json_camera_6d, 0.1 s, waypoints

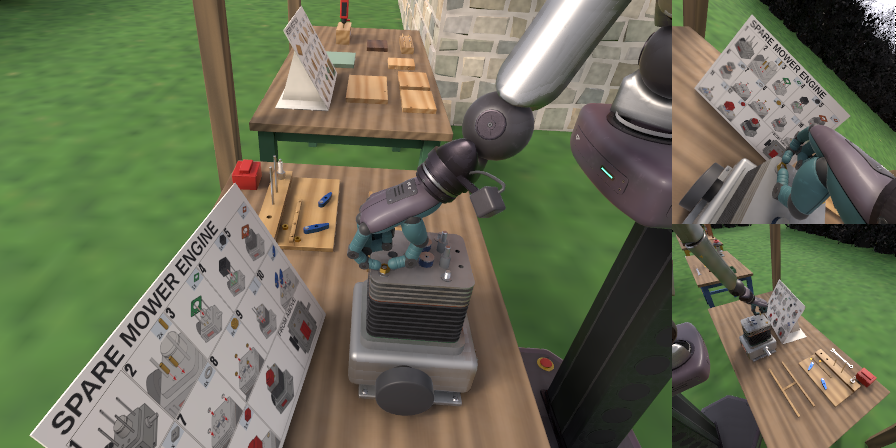R 65 62 613, -2 81 59, -100 -3 1, 2, tips 18 34 106, 19 58 108, 7 45 63, -10 43 56, -22 42 51. Base. Camera 628, 3 -81 -59
{"arm": {"position": [0.065, 0.062, 0.613], "rotation": [-0.022, 0.587, -0.809, -1.000, -0.028, 0.007], "gripper": 0.002, "thumb": [0.018, 0.034, 0.106], "index": [0.019, 0.058, 0.108], "middle": [0.007, 0.045, 0.063], "ring": [-0.010, 0.043, 0.056], "little": [-0.022, 0.042, 0.051]}, "base": [0.000, 0.000, 0.000]}

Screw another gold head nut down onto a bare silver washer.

{"arm": {"position": [0.065, 0.063, 0.612], "rotation": [-0.258, 0.561, -0.787, -0.966, -0.174, 0.192], "gripper": 0.001, "thumb": [0.019, 0.041, 0.103], "index": [0.020, 0.050, 0.105], "middle": [0.007, 0.045, 0.063], "ring": [-0.010, 0.044, 0.056], "little": [-0.022, 0.042, 0.051]}, "base": [0.001, 0.000, 0.000]}
